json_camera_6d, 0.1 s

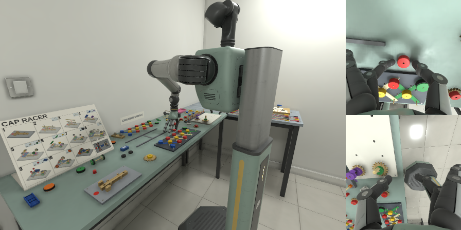R 370 -26 1376, 0 96 27, 83 15 -53, 51, tips 0 -35 145, 23 100 131, 0 33 147, -23 102 129. L 10 109 1253, 0 97 25, 55 -21 81, 37, tips 0 29 145, 23 -102 129, 0 -26 147, -23 -101 131. Base. Camera 460, -1 -96 -27
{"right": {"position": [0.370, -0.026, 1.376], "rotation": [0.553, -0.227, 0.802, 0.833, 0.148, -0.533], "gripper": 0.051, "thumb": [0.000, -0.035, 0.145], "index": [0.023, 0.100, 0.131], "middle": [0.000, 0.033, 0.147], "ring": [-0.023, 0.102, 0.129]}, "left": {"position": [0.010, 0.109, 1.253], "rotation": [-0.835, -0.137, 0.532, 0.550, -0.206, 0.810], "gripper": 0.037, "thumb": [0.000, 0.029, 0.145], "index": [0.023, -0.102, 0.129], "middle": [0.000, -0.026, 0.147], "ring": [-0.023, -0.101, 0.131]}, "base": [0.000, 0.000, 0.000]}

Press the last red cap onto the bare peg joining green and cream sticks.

{"right": {"position": [0.369, -0.026, 1.376], "rotation": [0.553, -0.228, 0.801, 0.833, 0.147, -0.533], "gripper": 0.051, "thumb": [0.000, -0.035, 0.145], "index": [0.023, 0.103, 0.129], "middle": [0.000, 0.033, 0.146], "ring": [-0.023, 0.102, 0.130]}, "left": {"position": [0.008, 0.109, 1.253], "rotation": [-0.837, -0.136, 0.531, 0.548, -0.200, 0.812], "gripper": 0.024, "thumb": [0.000, 0.021, 0.145], "index": [0.023, -0.103, 0.130], "middle": [0.000, -0.021, 0.147], "ring": [-0.023, -0.103, 0.128]}, "base": [0.000, 0.000, 0.000]}
